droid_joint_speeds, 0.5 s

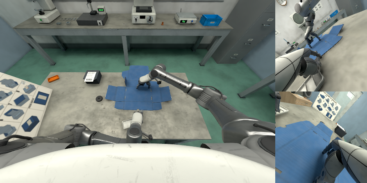R joints 43 31 -53 90 75 -61 -40, 605 -49 17, 2 0 -100, 1 100 0, 61, tips 10 -1 134, 15 105 136, 7 47 79, -11 43 70. L joints 19 22 -95 120 -31 -98 90, 328 -12 -2, 19 -1 -98, -98 10 -19, 0, tips 27 -86 102, 31 -116 132, 5 -43 71, -11 -41 63. Torso joints 790. Base. Head 0 56. Camera 120 0 677, 56 0 -83, 0 -100 0

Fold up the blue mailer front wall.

[0.00, 0.00, 0.00, -0.01, 0.00, 0.00, 0.00, 0.39, 0.000, 0.000, 0.000, 0.000, 0.000, 0.000, 0.000, 0.000, 0.000, 0.000, 0.000, 0.000, 0.00, 0.00, -0.15, -0.24, -0.42, 0.05, 0.19, 1.00, 0.000, 0.000, 0.000, 0.000, -0.002, -0.001, 0.000, 0.000, 0.000, 0.000, 0.000, 0.000, 0.001, 0.000, 0.000, 0.000, 0.00, 0.00]
